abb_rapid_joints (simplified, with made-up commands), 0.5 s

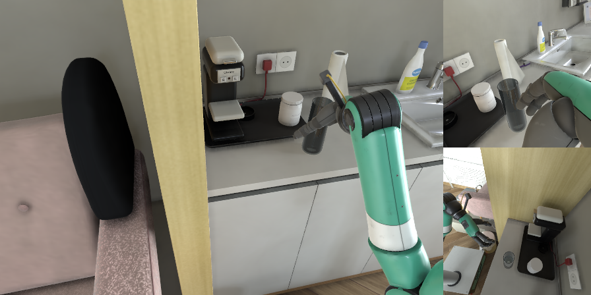R joints 71 7 144 -34 -105 76, 135 -489 219, 28 -59 -76, -91 -41 -1, 102, tips 21 -3 153, 30 119 155, 6 119 155. Camera 534 54 656, -20 -75 -63, -96 27 -1
MoveAbsJ [71.1,6.5,144.2,-34.1,-104.8,75.6], v10, fine, tool0;
g_MoveTo 101.9;
Set_thumb [21.3,-3.2,153.4];
Set_index [29.9,119.2,154.6];
Set_middle [5.8,119.1,154.5];

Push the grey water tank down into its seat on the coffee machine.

MoveAbsJ [88.6,11.9,140.2,-24.2,-100.7,71.5], v300, fine, tool0;
g_MoveTo 101.7;
Set_thumb [21.5,-2.9,153.3];
Set_index [29.8,119.4,154.6];
Set_middle [5.8,119.3,154.5];
